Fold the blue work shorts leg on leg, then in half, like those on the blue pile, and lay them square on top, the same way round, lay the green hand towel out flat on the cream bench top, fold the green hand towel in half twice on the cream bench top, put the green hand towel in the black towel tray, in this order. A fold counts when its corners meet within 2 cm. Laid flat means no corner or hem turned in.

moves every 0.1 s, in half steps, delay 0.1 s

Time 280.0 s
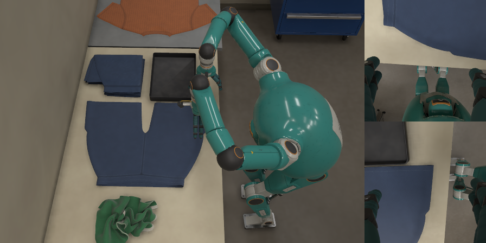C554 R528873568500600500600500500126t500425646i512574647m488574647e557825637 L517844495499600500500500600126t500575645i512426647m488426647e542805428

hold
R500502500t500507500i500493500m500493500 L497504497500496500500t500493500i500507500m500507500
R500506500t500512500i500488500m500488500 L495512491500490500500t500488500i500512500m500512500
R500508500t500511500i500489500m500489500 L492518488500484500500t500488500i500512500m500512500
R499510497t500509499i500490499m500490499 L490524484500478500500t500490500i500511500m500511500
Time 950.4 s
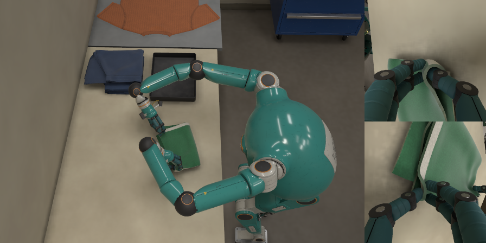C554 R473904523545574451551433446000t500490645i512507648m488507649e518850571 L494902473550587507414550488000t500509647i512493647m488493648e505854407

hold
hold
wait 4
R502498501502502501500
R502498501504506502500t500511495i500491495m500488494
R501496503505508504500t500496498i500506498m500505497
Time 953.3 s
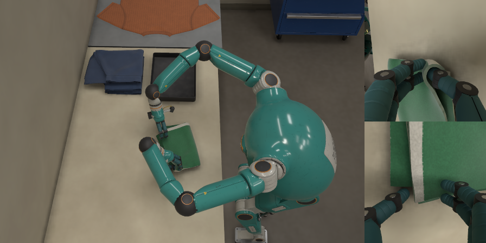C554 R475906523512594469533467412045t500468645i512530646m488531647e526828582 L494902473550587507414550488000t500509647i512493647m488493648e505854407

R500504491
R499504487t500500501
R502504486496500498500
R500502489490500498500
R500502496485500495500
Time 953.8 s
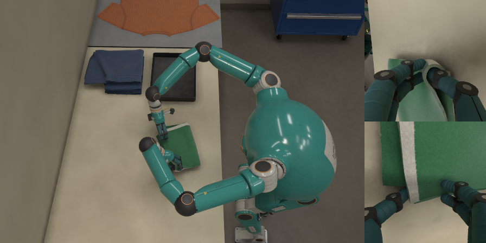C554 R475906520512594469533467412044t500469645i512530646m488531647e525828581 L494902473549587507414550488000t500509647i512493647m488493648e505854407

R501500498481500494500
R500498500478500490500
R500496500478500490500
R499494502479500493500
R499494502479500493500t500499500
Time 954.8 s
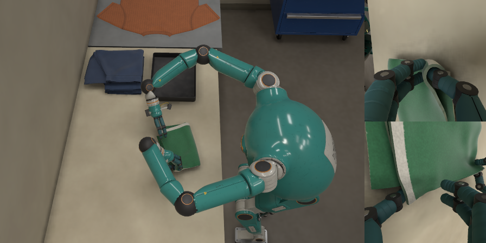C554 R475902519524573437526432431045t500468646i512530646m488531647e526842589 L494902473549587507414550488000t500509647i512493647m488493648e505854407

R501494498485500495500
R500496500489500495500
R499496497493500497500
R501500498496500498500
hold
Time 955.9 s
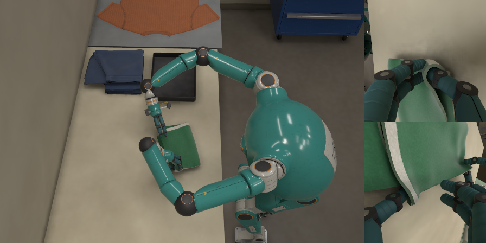C554 R475901518526567430524426438045t500468646i512530646m488531647e526845590 L494902473550587507414550488000t500509647i512493647m488493648e505854407

R502502495521500507500
R501504492523500508500
R501504492525500509500
R503504493526500510500
R503504493525498509500
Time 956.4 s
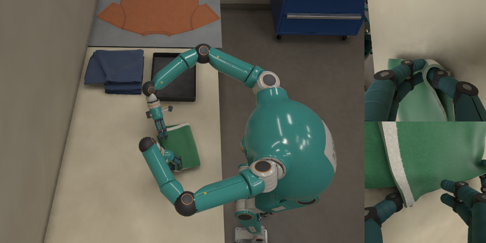C554 R476902517520582447529443423045t500468646i512530646m488531647e525838587 L494902473550587507414550488000t500509647i512493647m488493648e505854407

R501504492524498511500
R502504495522500510500
R502502495519500506500
R502502495514500504500
R501502498509500504500e499480482
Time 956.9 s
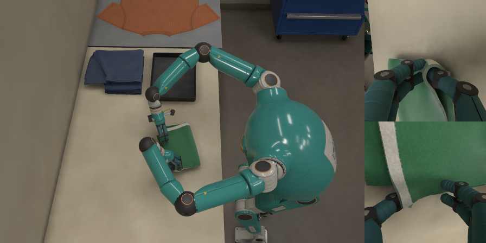C554 R476904515513593465533463413045t500468646i512530646m488531647e525830581 L494902473550587507414550488000t500509647i512493647m488493648e505854407

R500502500505500502500e500486489
hold
hold
R500500500
Rt500505500i500496500m500496500
R499500502i500495500m500495500
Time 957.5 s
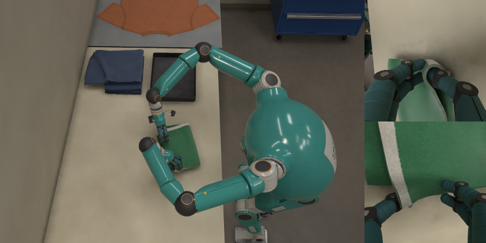C554 R476904515512594468533466412045t500468646i512530646m488531647e525827578 L494902473550587507414550488000t500509647i512493647m488493648e505854407

R498502504t500506500
R498502504t500506500i500495500m500495500
R498502504t500506500i500495500m500495500
R498502505t500506500m500495500
R498502505t500506500i500495500m500495500
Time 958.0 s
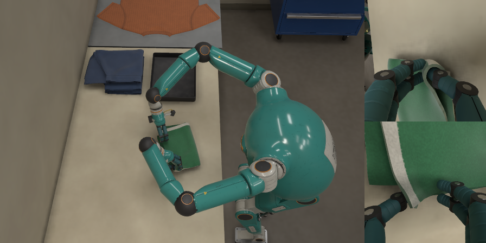C554 R476904516512594468533466412031t500476646i512524646m488524647e525827579 L494902473550587507414550488000t500509647i512493647m488493648e505854407

R498500504t500506500i500495500m500495500
R498500504t500506500m500495500
R498502505t500506500i500495500m500495500
Rt500506500i500495500m500495500
R498502504t500506500m500495500
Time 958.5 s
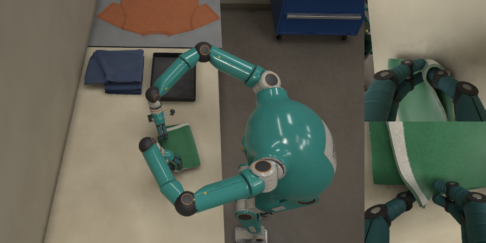C554 R475905517512594468533466412016t500484646i512518646m488517647e525828579 L494902473550587507414550488000t500509647i512493647m488493648e505854407

R498500504t500506500i500495500m500495500
R498500505t500506500i500495500m500495500
R498502505t500506500i500495500m500495500
Rt500507499i500494499m500494499
Rt500508499i500493499m500493499
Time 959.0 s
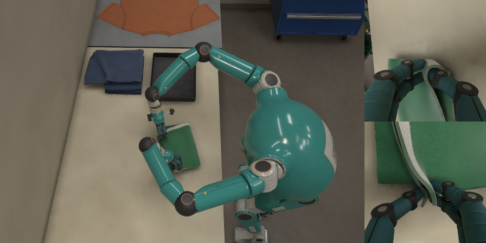C554 R475905519512594468533466412005t500491647i512514647m488513647e525828580 L494902473549587507414550488000t500509647i512493647m488493648e505854407

Rt500503498i500492499m500492499
Rt500507497i500495498m500494498
Rt500514493i500489495m500489495
Rt500520490i500486493m500486493
Rt500521489i500484493m500485493
Rt500520490i500485494
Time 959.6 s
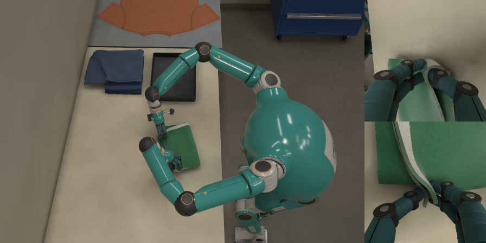C554 R475905519512594468533466412002t500492647i512512647m488512648e525828580 L494902473550587507414550488000t500509647i512493647m488493648e505854407

hold
hold
hold
hold
hold
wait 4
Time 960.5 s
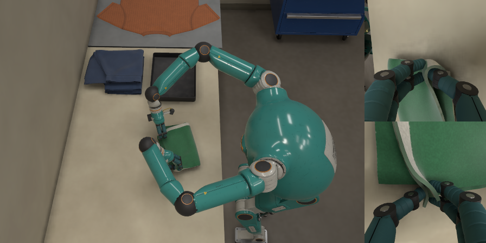C554 R475905519512594468533466412002t500493647i512512647m488512648e525828580 L494902473550587507414550489000t500509647i512493647m488493648e505854407

hold
hold
hold
hold
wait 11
R500500500
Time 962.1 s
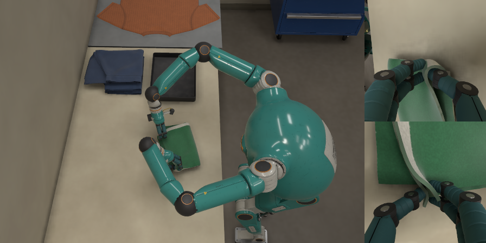C554 R475905519512594468533466412002t500493647i512512647m488512648e525828580 L494902473550587507414550488000t500509647i512493647m488493648e505854407

hold
hold
hold
hold
hold
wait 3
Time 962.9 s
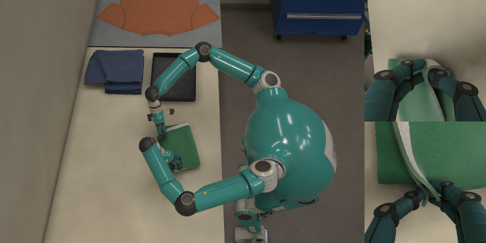C554 R475905519512594468533466412001t500493646i512512647m488512648e525828580 L494902473550587507414550488000t500509647i512493647m488493648e505854407

hold
hold
hold
hold
hold
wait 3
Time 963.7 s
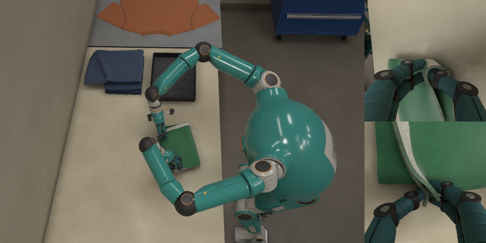C554 R475905519512594468533466412001t500493646i512512647m488512648e525828580 L494902473550587507414550488000t500509647i512493647m488493648e505854407

hold
hold
hold
hold
hold
hold
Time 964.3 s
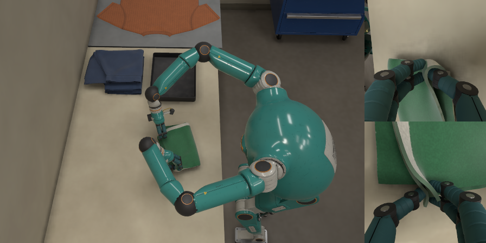C554 R475905519512594468533466412001t500493646i512512647m488512648e525828580 L494902473550587507414550488000t500509647i512493647m488493648e505854407

hold
hold
hold
hold
hold
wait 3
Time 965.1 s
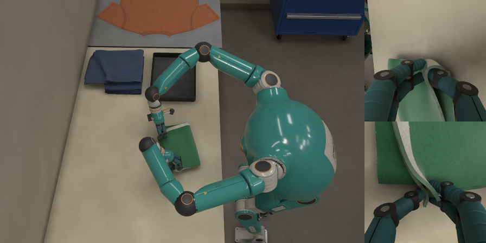C554 R475905519512594468533466412001t500493646i512512647m488512648e525828580 L494902473550587507414550488000t500509647i512493647m488493648e505854407

hold
hold
hold
hold
hold
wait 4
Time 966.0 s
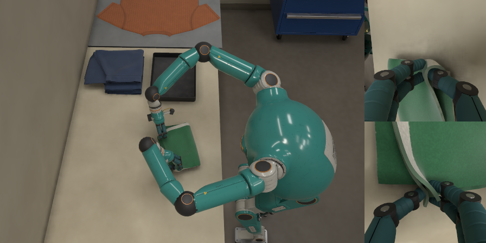C554 R475905519512594468533466412001t500493646i512512647m488512648e525828580 L494902473550587507414550488000t500509647i512493647m488493648e505854407

hold
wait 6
R501496503496500498500 L501498503
R504492506493500497500 L500496504
R504488511489500495500 L500494509
R507484514487498494500 L500494511
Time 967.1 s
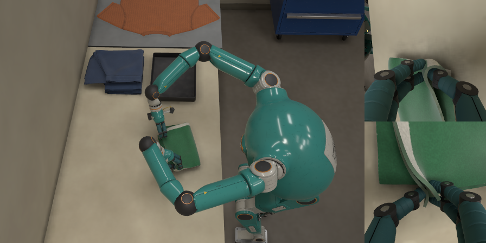C554 R475904519514592464533462414001t500493646i512512647m488512648e525829581 L494902474550587507414550488000t500509647i512493647m488493648e505854407

R509480515483498494500 L499492513
R510476516479498493500 L500492515
R514478517478498490500 L501492518
R515478516480500491500 L500494515
R517478516484500493500 L501494513
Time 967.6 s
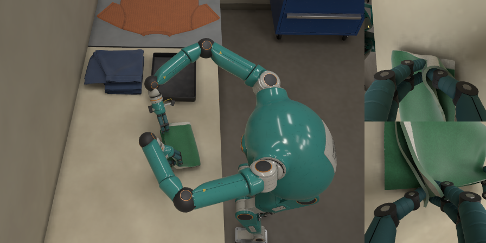C554 R478898524520584449531445422001t500494646i512512648m488512648e528832590 L494899478550587507414550488000t500509647i512493647m488493648e504854410

R519480515487498494500 L501496513
R519480515489498495500 L501496513
R520482514489500495500 L501496512
R522484514489500495500 L501496512
R522484514489498495500 L501496512
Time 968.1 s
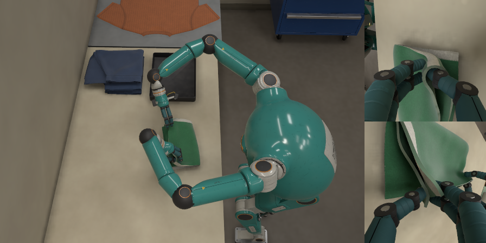C554 R484892527524576440528435430001t500494646i512512648m488513648e533833598 L494898482550587507414550488000t500509647i512493647m488493648e503853413

R525484513489498495500 L502498510
R525486513489500495500 L503498508
R522488510491500496500 L503498508
R518490508493498497500 L501498507
R515492507495498498500 L500500504
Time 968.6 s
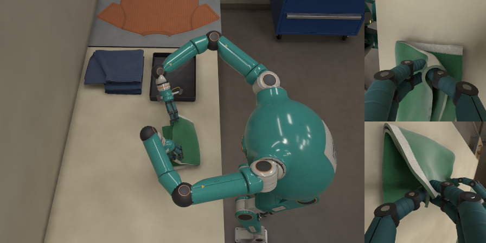C554 R490888531528569433526428436001t500494646i512512648m488513648e538834604 L495898484550587507414550488000t500509647i512493647m488493648e502853415

R511496505496500498500
hold
R502500501
hold
hold
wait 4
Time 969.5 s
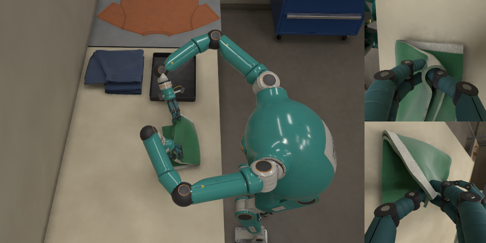C554 R492887532529567432526426438001t500494646i512513648m488513648e540834607 L495898485550587507414550489000t500509647i512493647m488493648e502853416

hold
hold
hold
hold
hold
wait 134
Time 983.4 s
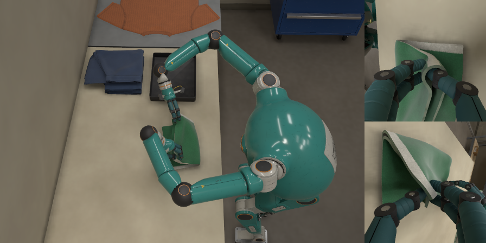C554 R492887532529567432526426438001t500494646i512513648m488513648e540834607 L495898485550587507414550488000t500509647i512493647m488493648e502853416

hold
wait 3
R498502499
R496506500498502499500 L500502500
R492510499
R489514500498504499500 L499504497
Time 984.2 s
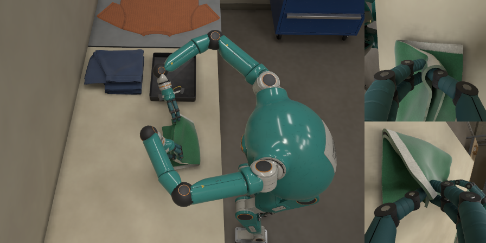C554 R492888532528567431525425438001t500495646i512513648m488513648e540835606 L495898485550587507414550488000t500509647i512493647m488493648e502854416

R486518498498506499500 L497504497
R485520500498506499500 L497506497
R485520500498506499500 L496506498
R484522497498506499500 L496506498
R484522497497506501500 L496506498
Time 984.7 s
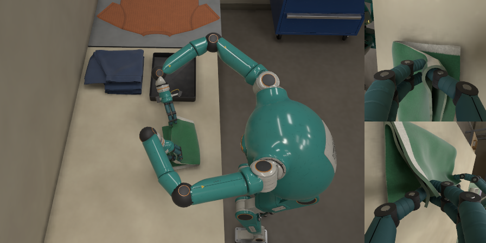C554 R487893531525565428521424438001t500495646i512513648m488513648e538838606 L494899484550587507414550489000t500509647i512493647m488493648e502854416

R485520500497506501500 L497506497
R485522500498508499500 L497506497
R483522499500508500500 L496506498
R486520498500508500500 L496506498
R486522498500508500500 L496506498
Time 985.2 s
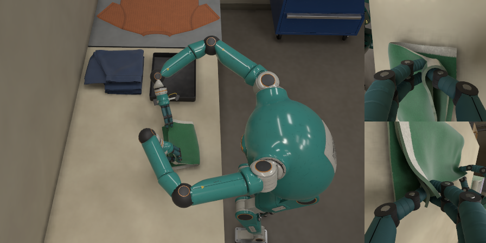C554 R483899531520564426517423438001t500495646i512512648m488513648e536842605 L493901483550587507414550488000t500509647i512493647m488493648e502855416

R486520498500508500500 L496504498
R489516500502506501500 L496504498
R491512500502506501500 L496504498
R494508499500504500500
hold
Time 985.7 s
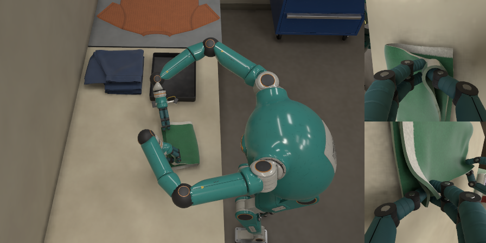C554 R480904530516565425513424437001t500495646i512512648m488513648e535844604 L492902483550587507414550489000t500509647i512493647m488493648e502856416

hold
hold
hold
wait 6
R499498497t500517491
R500496496t500509494i500490495m500489495
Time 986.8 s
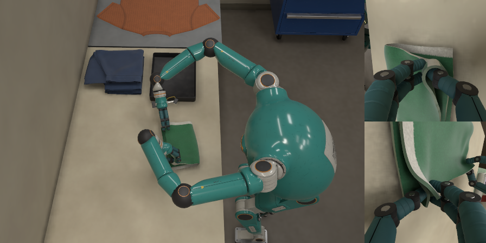C554 R479904530516564425513423437001t500495646i512512648m488513648e535844604 L492902483550587507414550488000t500509647i512493647m488493648e502856416

R498494495t500495499i500501498m500500498
R498494495t500485500i500508499m500507499
R498494495t500483500i500509499m500509499
R500496496t500485500i500509500m500509500
R500496496t500494500i500504500m500504500
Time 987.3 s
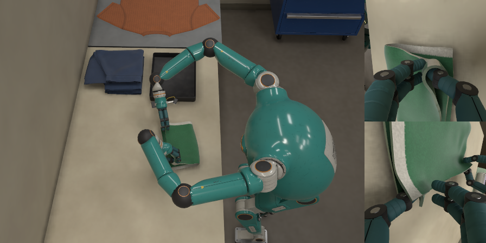C554 R479902529516564425513423437021t500481645i512519646m488519647e534844603 L492902483550587507414550488000t500509647i512493647m488493648e502856416

R500494496
R499496497
Rt500501500
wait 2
L500502500502500501500
L499502497504500500500
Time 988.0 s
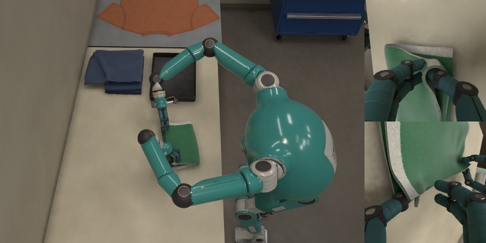C554 R479901528516564425513423437026t500478645i512521646m488521647e534843603 L492902483550587507414550488000t500509647i512493647m488493648e502856416

L500500496508500501500
L501500494510500502500
L501502492513500501500e508498473
Re497492497 L500502491515500500500
L500500491517500501500
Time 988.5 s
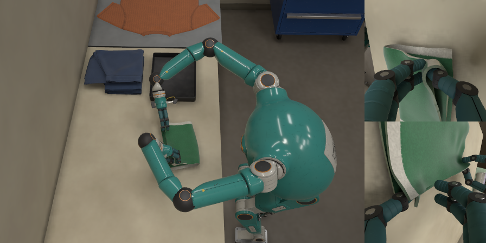C554 R479902528516564425513423437026t500478645i512521646m488521647e534844603 L492902482548586513414550492000t500509647i512493647m488493648e503856411

L500500491516498503500
L502502490516500503500
L500500491517500501500
L500502491513500499500
L501502494511500500500
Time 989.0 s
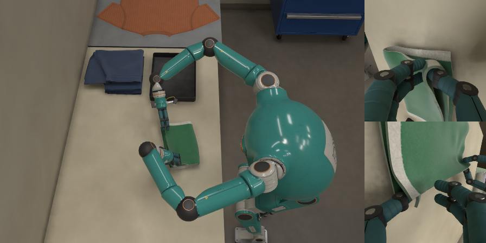C554 R479901528516564425513423437026t500478645i512521646m488521647e534842603 L492903479547584527413548500000t500508647i512493647m488493648e507858402

L502502496510500502500
L500500496
L499500497503500499500
hold
hold
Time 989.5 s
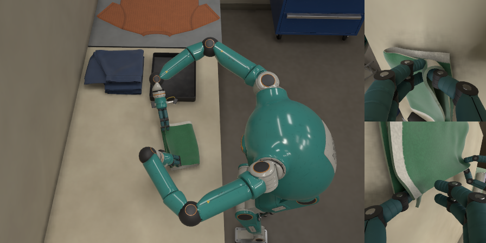C554 R479901528516564425513423437026t500478645i512521646m488521647e534842603 L492903478546583533412547504000t500508646i512493647m488493648e509859399

hold
L500500500504500502500
L501500498505500502500
L500500496508500501500
L500500496513500501500
L502502495514500502500
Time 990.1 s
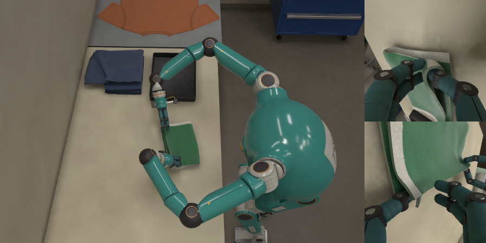C554 R479901528516564425513423437026t500478645i512521646m488521647e534842603 L492903478545581536412547506000t500508646i512493647m488493648e510860397

L502500495516498503500
L501500494514498502500
L500500496513500501500
L500502496511500500500
L501502498508500501500
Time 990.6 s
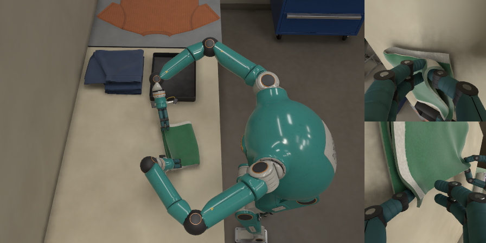C554 R479901528516564425513423437026t500478645i512521646m488521647e534842603 L492903477543577547411544511000t500508646i512493647m488493648e513862391

L500500500504500500500
L500500500
hold
hold
R499500502502500501500
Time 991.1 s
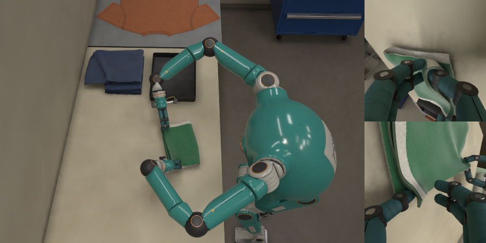C554 R479902528516564425513423437026t500478645i512521646m488521647e534842603 L492903477543575550411543513000t500508646i512493647m488493648e514863390

R498500504506500501500
R499500508513500501500
R500500511516500503500
R498500514518500504500
R497500516520500505500
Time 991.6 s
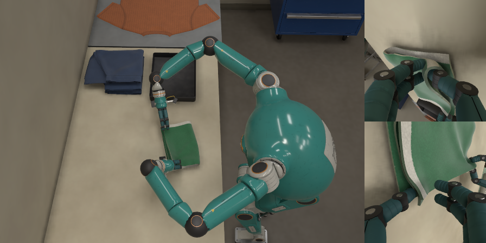C554 R479902530515570431514429431026t500478645i512521646m488521647e534839602 L492903477543575550411543513000t500508646i512493647m488493648e514863390

R497500516522500505500
R498500514522500505500
R498502514518500504500
R499502513516500503500
R500502511513500501500
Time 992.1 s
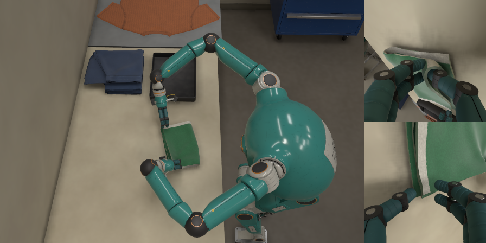C554 R478902534511583445517444419026t500478645i512521646m488521647e535833600 L492903477543575550411543513000t500508646i512493647m488493648e514863390

R499500506508498501500
hold
R500498500502500501500
R500500500
hold
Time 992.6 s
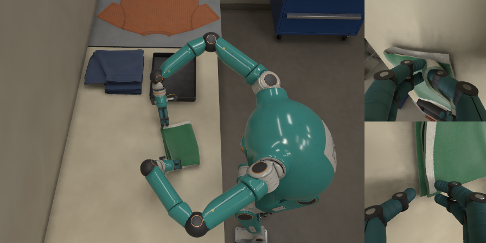C554 R478902536510586451518450415026t500478645i512521646m488521647e534831599 L492903477543575550411543513000t500508646i512493647m488493648e514863390

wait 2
L502498501t500490495i500507497m500509496
L506498501t500499498i500499499m500499498
L506498501t500510499i500490499m500489498
L506498501t500514500i500487500m500486499
L508498501t500514500i500487500m500486500
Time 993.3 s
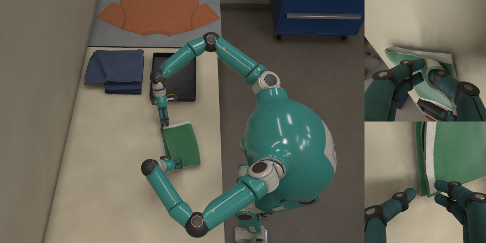C554 R478903536510586451518450415026t500478645i512521646m488521647e534831599 L493903477543575550411543513001t500510645i512491647m488491647e515863390

L508498501t500508500i500492500m500492500
L505498502t500502500m500497500
L505498502498502499500i500499500
L504498502
L502498501500500500500
